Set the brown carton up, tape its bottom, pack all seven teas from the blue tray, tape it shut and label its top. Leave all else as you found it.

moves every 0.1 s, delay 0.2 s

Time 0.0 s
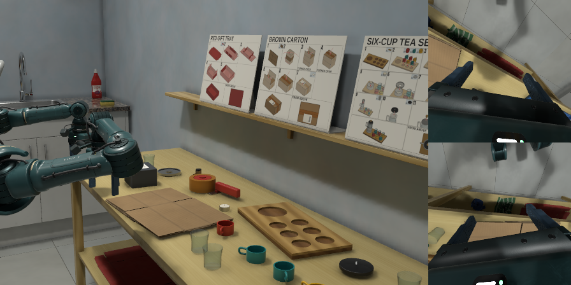C512 R415620621500600500425500566110e445575552 L374623714500600500426500567110e300580706

hold
R500498500 L500498500
R500492500e500492500 L500492500e500492500
R500484500e500484500 L500484500e500484500
R500478500e500479500 L500478500e500479500
R500474500e500477500 L500474500e501477500
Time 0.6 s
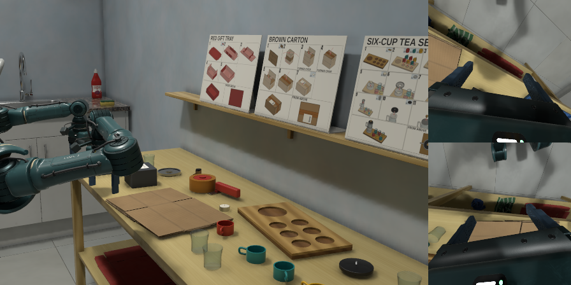C512 R415617621500600500425500566110e445574552 L374621714500600500426500567110e300579706

R500474500e500476500 L500474500e500476500
R500477500e500477500 L500477500e500477500
R500478500e500478500 L500478500e500478500
R500479500e500479500 L500479500e500479500
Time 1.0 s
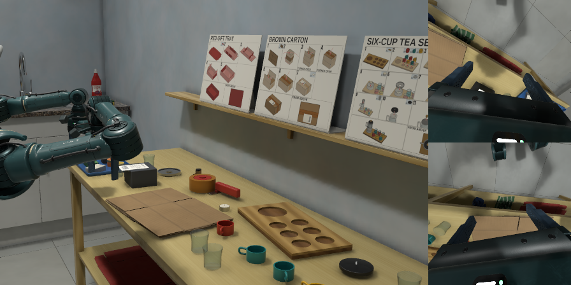C512 R415607621500600500425500566110e445564553 L374610714500600500426500567110e301569706

R500480500e500479500 L500480500e500479500
R500480500e500479500 L500480500e500479500
R500480500e500480500 L500480500e500479500
R500485500e500482500 L500485500e499482500
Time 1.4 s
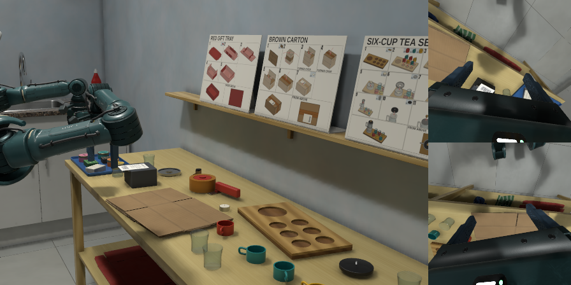C512 R415597621500600500425500566110e445555553 L374601714500600500426500567110e301560706

R500492500e501488500 L500492500e499489501
R500498500
hold
hold
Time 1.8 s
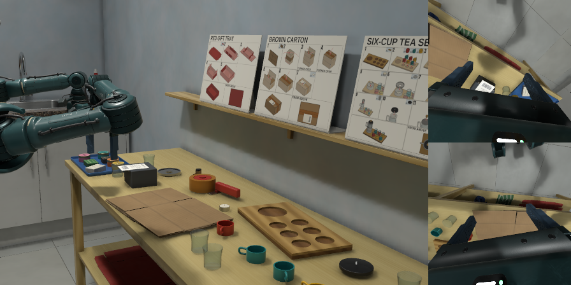C512 R415592621500600500425500566110e445548552 L374595714500600500426500567110e300552706

hold
hold
hold
L501499501501499499500
L502497503503497498500
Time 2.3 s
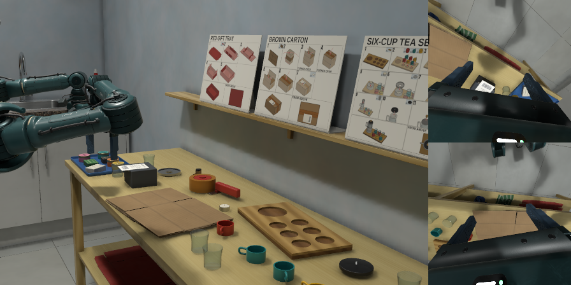C512 R415592621500600500425500566110e445548552 L374595714500600500426500567110e300552706

L504495506505496497500
L505494508506494495500e496492499
L506492509508492494500e494491499
L507489510509491492500e493490499
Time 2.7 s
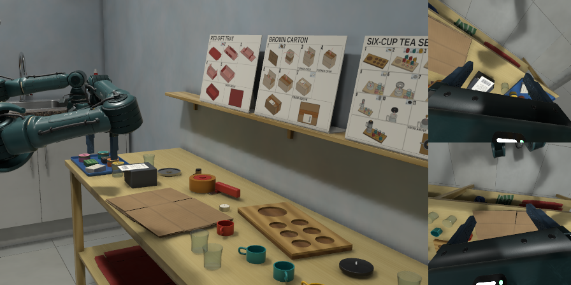C512 R415592621500600500425500566110e445548552 L376594716503600505423500564110e300552706

L509487512510491490500e492488499
L510485513511490488500e491488499
L511481513511489486500e489486498
L512477513511488483500e488486498
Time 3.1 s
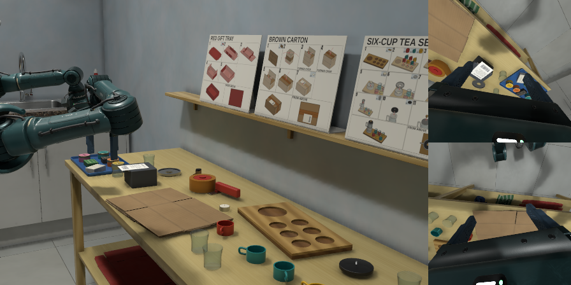C512 R415592621500600500425500566110e445548553 L379589720514597520415502553110e297547705

L513474512511489481500e487485497
L513472509510490479500e485483496
L513468506509491477500e483484496
L513466502508493476500e483484495
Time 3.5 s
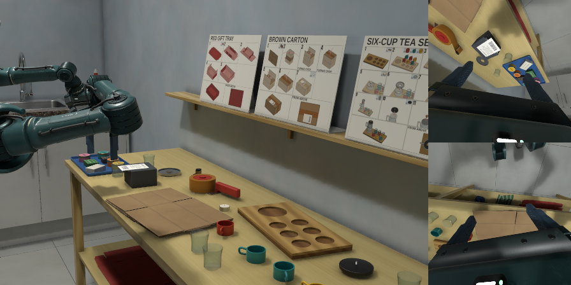C512 R415592621500600500425500566110e445548553 L384579726533586539409517539110e292541704

L516470497506499476500e484487495
L522477489505508479500e487493497
L525481484505515482500e489497499
L527482482512522485500e492502501
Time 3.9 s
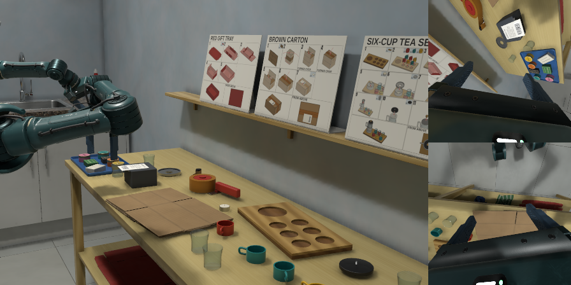C512 R415592621500600500425500566110e445548553 L391566726558565550418544537110e285534702

L529480482524529487500e494512505
L528481479533533489500e496518507
L523481473538534490500e496519507
L516481471542531490500e495519506
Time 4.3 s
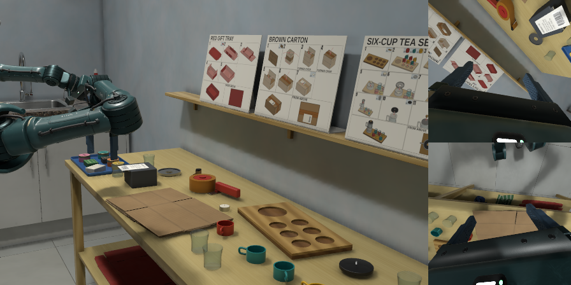C512 R415592621500600500425500566110e445548553 L403558718585538537448544574110e281536703

L508481472546528490500e495521506
L502485473549524490500e494520505
L497490471552522489500e494519504
L492497468553522489500
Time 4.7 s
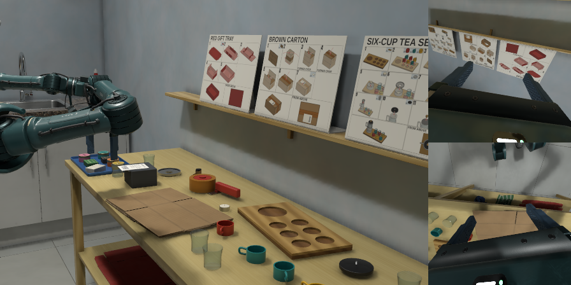C512 R415592621500600500425500566110e445548552 L409549706599510510491488599110e280544705

L488505467553521489500
L485513468554520489500
L482521470555520489500
L479529474554520490500
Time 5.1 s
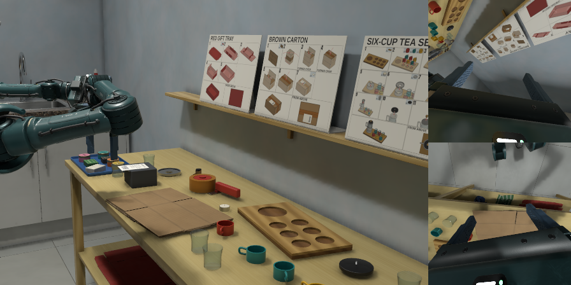C512 R415592621500600500425500566110e445548552 L405549693598498481510420560110e276553707

L477537478553520491500
L476543481551520493500
L476544482546520498500e493503499
L475544486541518503500e494500499
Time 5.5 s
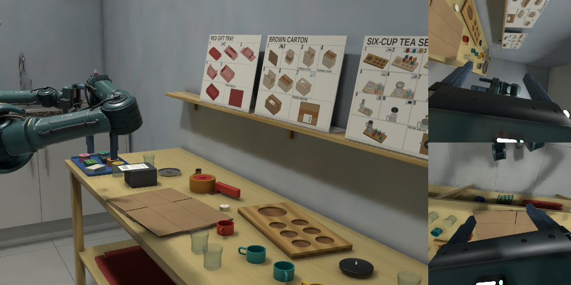C512 R415592621500600500425500566110e445548552 L396563682589511456503402481110e272560707

L475544494539517506500e495495499
L474544502538516508500e496493499
L474542511536514509500e495496499
L473539518535513509500
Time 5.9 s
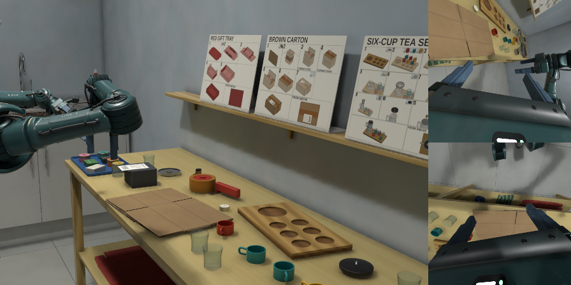C512 R415592621500600500425500566110e445548553 L386582677575545451494432427110e270561707

L474534524534512509500
L475528528533511510500
L476523531531509510500e496497499
L477518533529508510500e497500499
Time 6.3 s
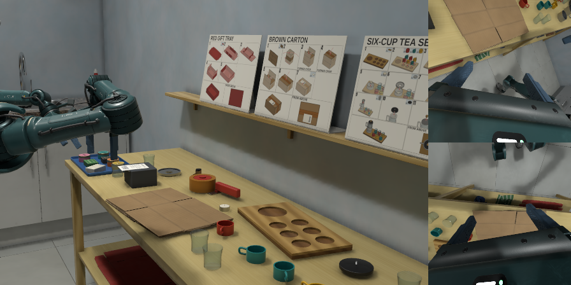C512 R415592621500600500425500566110e445548553 L374598685559575471484475404110e267558706

L479513535527506510500
L481508534526505510500
L482503533524504509500
L483500531522503508500
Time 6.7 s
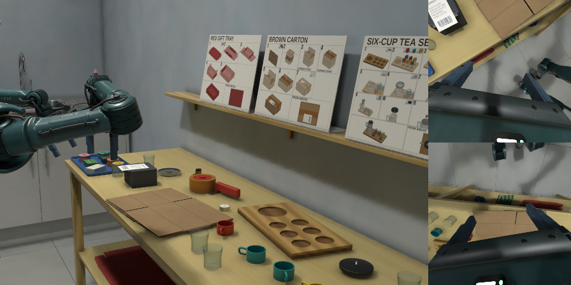C512 R415592621500600500425500566110e445548552 L365605700545589501475514404110e265557706

L484497528520502507500
L486495526518502507500
L488493523515501506500
L490493520513501505500
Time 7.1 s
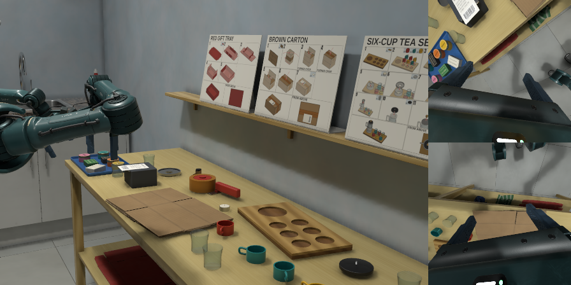C512 R415592621500600500425500566110e445548553 L358605713535589529468540414110e264555705

L491494516512500505500
L493494513510500504500
L495495510507500503500
L496496507505500502500
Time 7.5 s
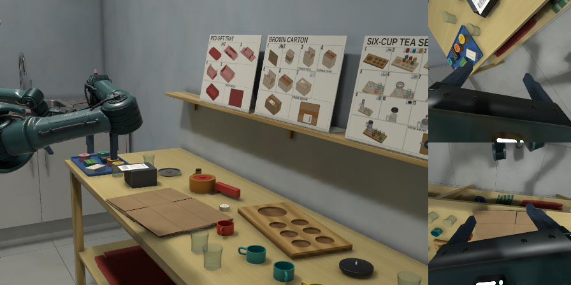C512 R415592621500600500425500566110e445548553 L353602721529584545463553424110e263554705

L498498504503500501500
hold
hold
R505503516505510501484 L500500500500500500484
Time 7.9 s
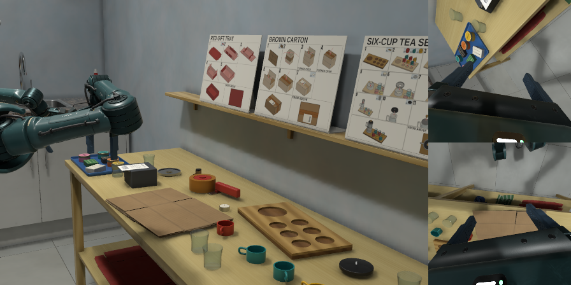C512 R415592621500600500425500566110e445548553 L352601723527582551462557427110e263554704

R511505533510520502469 L500500500500500500469
R514507540512525502500 L500500500
R514507540513525502466e500502510 L500500500500500500464
R514506539513525502500
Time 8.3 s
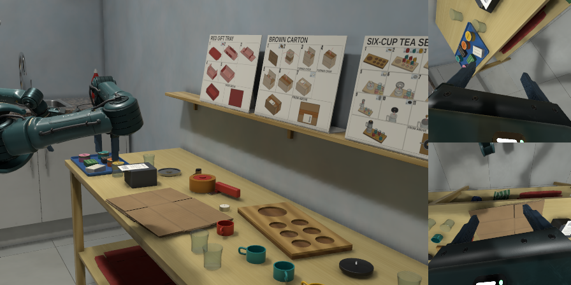C512 R418594630499600509439492579092e446549554 L352601723527582551462557427094e263554704

R514505539513525502468 L500500500500500500467
R514506539513525502500 L500500500
R515506539513524501471 L500500500500500500469
R515506539513524501500
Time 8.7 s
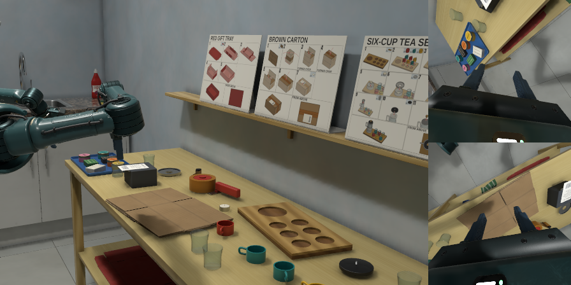C512 R424596647502596527472475593056e446550559 L352601723526582551462557427058e263554704

R515505538513525502473 L500500500500500500471
R515505538513525502500
R516505538513525502475 L500500500500500500473
R516505538513525502500e495503524
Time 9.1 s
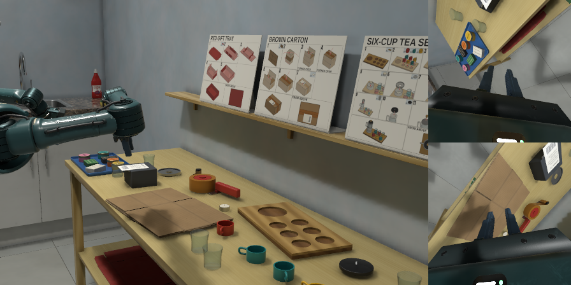C512 R430599664512590542507457590020e445553567 L352601723526582551462557427022e263554704

R515505535512523501500
R509503521508514500500
R503501507503505500500
hold
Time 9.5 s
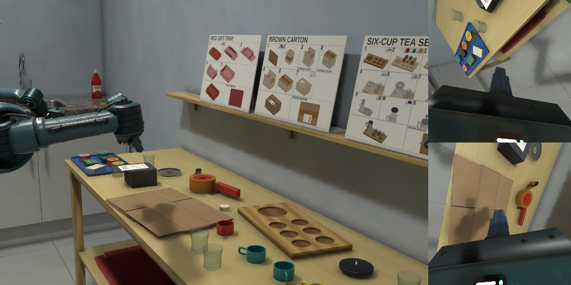C512 R436601679526583550536444574000e443554577 L352601723526582551462557427000e263554704

R500499500
B500500499
B499500492
B497501479
B495502464
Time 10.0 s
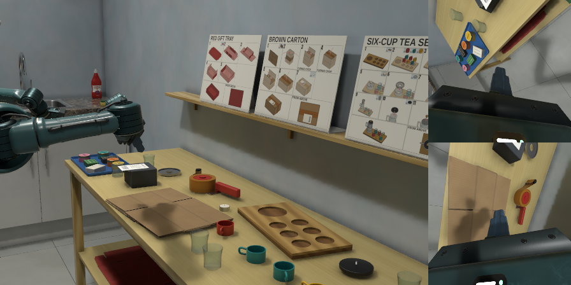C512 R436601679527582551538443573000e443555579 L352601723527582551462557428000e263554705

B494503451
B493504440
B492505432
B491505428
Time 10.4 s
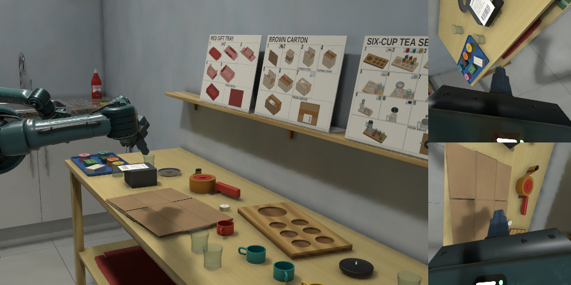C512 R445601663533582547546443568000e438555560 L366601717532582547453557433000e278554710

B491505428
B492504431
B493504436
B494503446
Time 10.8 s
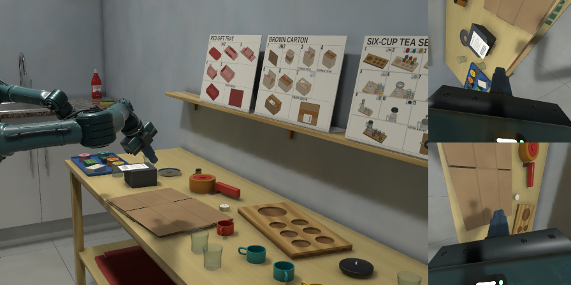C512 R455601634542582539560443556000e426555533 L390601703542582539440557444000e302554715

B495503458
B496502472
B498501487
hold
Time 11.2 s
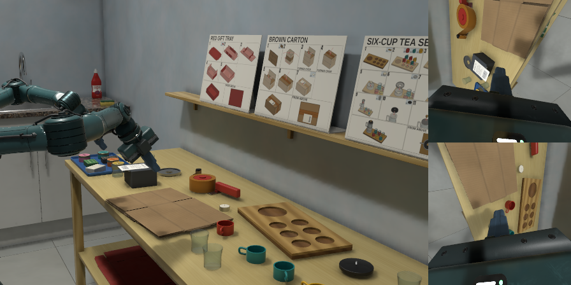C512 R458601613547582533567443547000e418555521 L403601691547582533433557453000e316554715

hold
hold
hold
R513514503501500499500 L508514511499500501500
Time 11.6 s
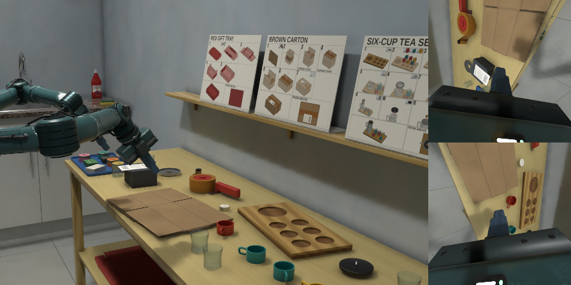C512 R458601610547582532568443546000e416555518 L405601689548582532432557455000e318554715

R526528507502500498500 L516528523499500502500
R532535509501500497500 L519535528499500502500
R532534508501500497500 L519534528499500502500
R531533507502499497500 L518533527
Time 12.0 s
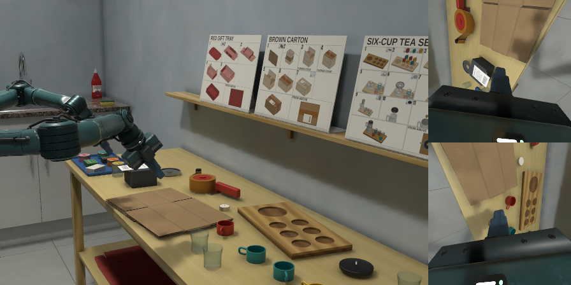C512 R464607611549581533567441545000e417558520 L409607693546583531431556454000e319556715

R532533507503499497500 L519533527499500501500
R532533508502500497500 L519534527498500502500
R531533508502500497500 L519534527498500502500e516509495
R531533508502500496500 L518533527499500502500
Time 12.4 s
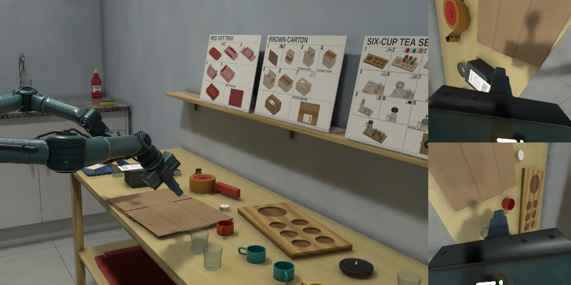C512 R477621615551578535565438544000e417567527 L417621705544585530430553453000e323561714

R529530507502500496500 L517530525
R519519505 L511519515
L504506505499500500500
hold
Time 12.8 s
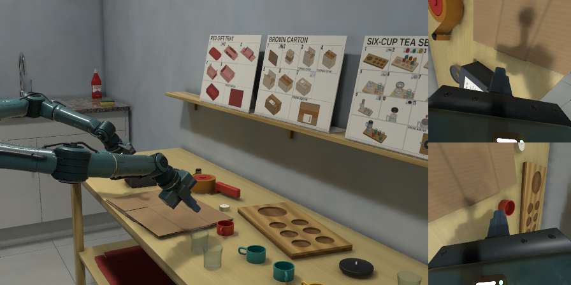C512 R490635618555575537562434542000e416577538 L425635717542586529428550452000e331566712

hold
hold
hold
L500500500
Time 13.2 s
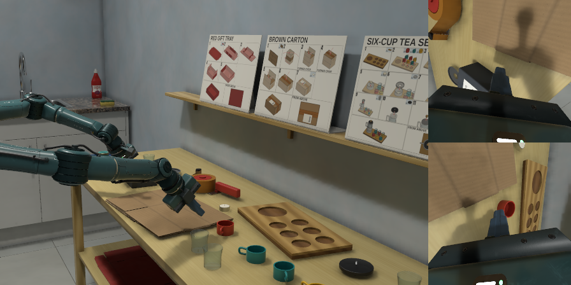C512 R492637619555574538561433542000e416578540 L426637718542587528428550451000e332567711

R501500501
hold
hold
hold
R499514500 L501515500
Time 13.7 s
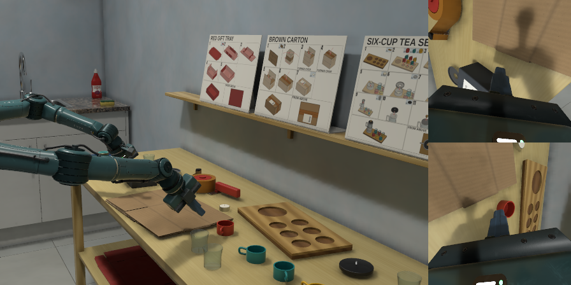C512 R492637619556574537561433542000e416578541 L426637718542587528428550451000e332567711

R498528501 L501529499
R498532501 L501532499
R499526501 L502525499
R499520501 L502519499
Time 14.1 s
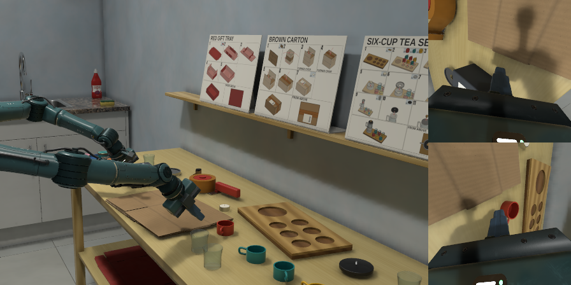C512 R492643619555574538562433542000e415581542 L426643718541587528428550451000e333569711

R499515502 L501515498
R499508501 L500508499
L500507499500501501500
L500507499500501501500
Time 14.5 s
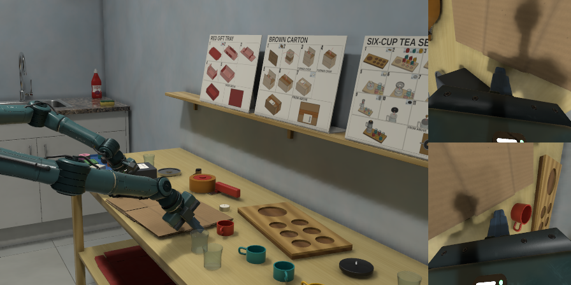C512 R491652620555574538561433542000e413586546 L427651718542586528429550451000e336573709

hold
hold
hold
R502501501
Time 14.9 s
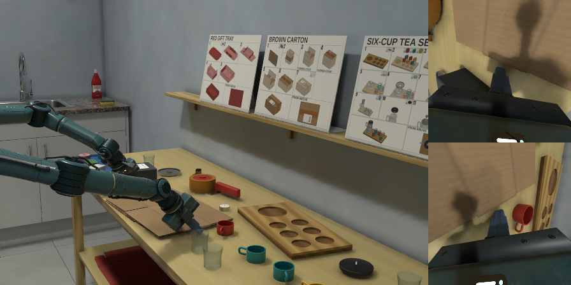C512 R491652620556574538561433542000e413587546 L427651718542586528429551452000e336573709

R502502501
hold
hold
hold
R501504500
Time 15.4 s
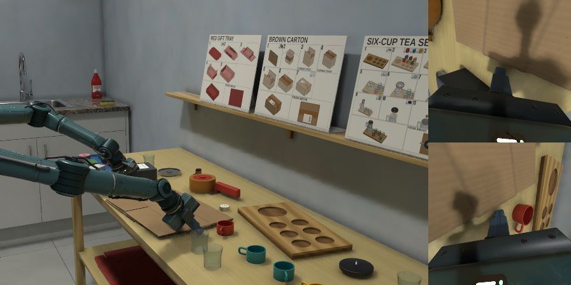C512 R491653620556574538561433542000e413587547 L427651718542586528429551452000e336573709

R501506500
R501507500
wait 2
R500504501 L501505498
R499501502 L501503497
R496500506 L503503495
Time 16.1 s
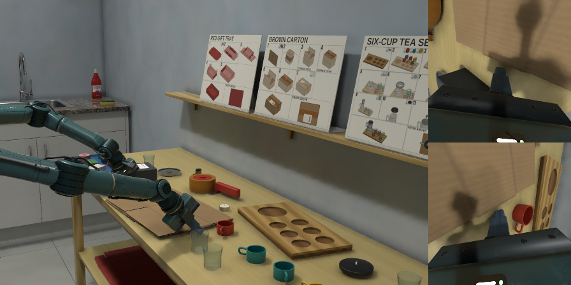C512 R491653620556574538561432541000e413587547 L427651718542586528429551452000e336574709

R494499511 L505503493
R494495511503500501500 L506503491
R495490509506501503500 L506503491
R496481507512501505500 L505504491
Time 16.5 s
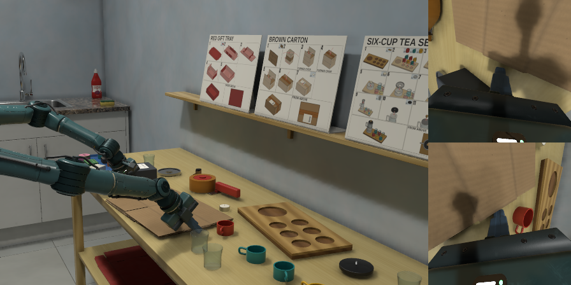C512 R489652623555574538562433541000e413586547 L428651717541586529428550452000e337573709

R496472508518500506500 L506504491
R495468510521500507500 L507505488498501499500
R493467512522500508500 L509505486497501498500
R491467515523500509500 L511505482496502497500
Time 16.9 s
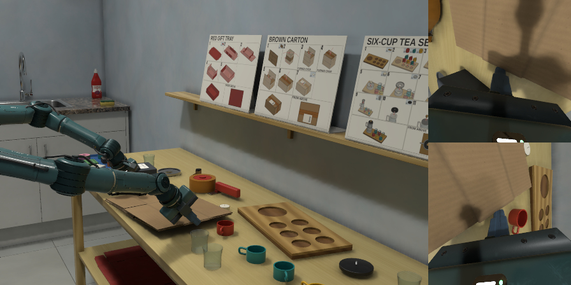C512 R488645624552571548566431530000e414585541 L428651717541586530428550452000e337574708

R490468518523500509500 L514504479494503495500
R488469520522500509500 L517499473491503492500
R486472522519500508500 L521493467487504488500e499499501
R483474525513499506500 L523485467483503483500
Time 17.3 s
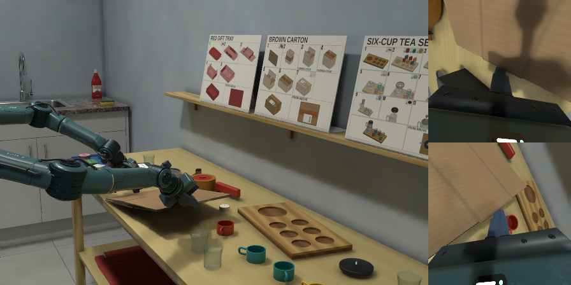C512 R488630626546558567575434506000e415585532 L428651717541586530430551450000e337574708

R488474518 L514479481482500482500
R486477521 L511479482481499481500
R486482523501500500500e503486509 L511481483481498481500
R484485525 L510484485481498482500
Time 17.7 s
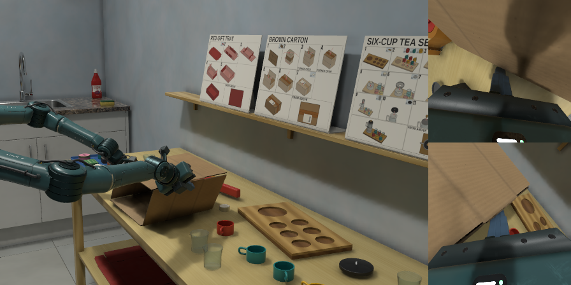C512 R483618633542549576580440494000e415584530 L435646706559580512440553440000e334574710

R481488528 L509486487482498483500
R480494530 L507489488482499485500
R481497530 L506490489482499487500
R486498521 L505494494490499492500
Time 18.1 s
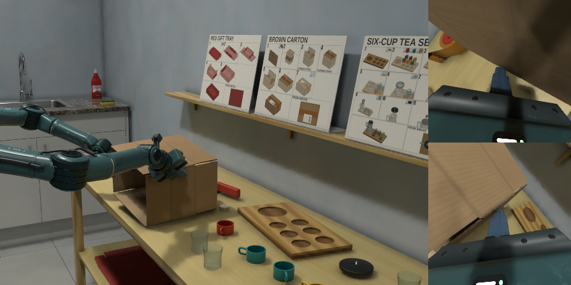C512 R476611643542548577580440493000e416579535 L439638700578562495456549424000e327577712

L503499498498500498500
hold
hold
R496499503
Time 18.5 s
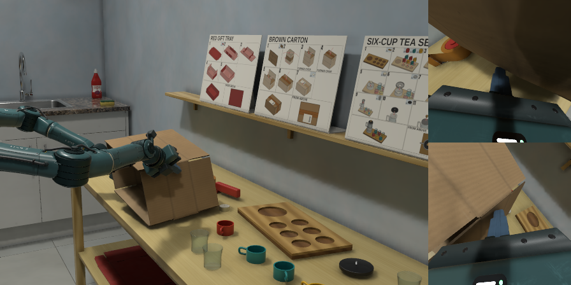C512 R471611651543549576580440493000e416579540 L440635697586548485463540416000e324578713

R497499501 L502504501503500503500
R504499491 L502508502508500507500
R511499481 L501513504514500511500
R516501474 L499521507516500512500
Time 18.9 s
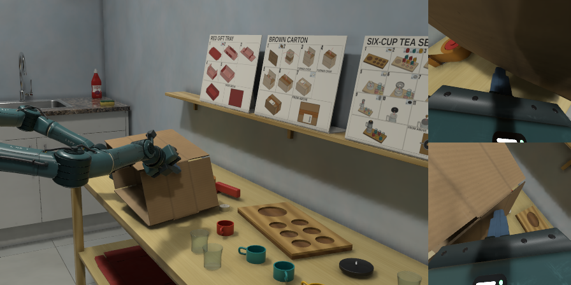C512 R471611650543549576580440493000e416579540 L440635697586548485463540416000e324578713

R516503475 L495526509514500511500
R512503482 L489519513510500508500
R506501491 L482505516505500505510
L474493514503500503508
